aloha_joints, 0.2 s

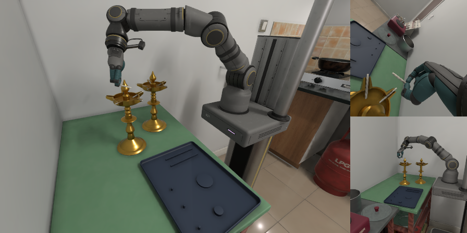R joints -9 43 -48 60 68 88 -102, 583 -41 300, 11 -5 -99, 38 92 0, 0, tips 15 32 90, 16 45 91, 5 37 55. Torso joints 576. Base. Camera 664 483 467, -44 -76 -48, -88 48 4
[-0.165, 0.755, -0.829, 1.050, 1.183, 1.528, -1.773, 0.00, 0.015, 0.032, 0.090, 0.016, 0.045, 0.091, 0.005, 0.037, 0.055, 0.576, 0.000, 0.000, 0.000]

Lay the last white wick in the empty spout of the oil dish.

[0.035, 0.866, -0.785, 0.831, 1.240, 1.557, -1.821, 0.00, 0.015, 0.035, 0.089, 0.017, 0.041, 0.089, 0.005, 0.037, 0.054, 0.576, 0.000, 0.000, 0.000]
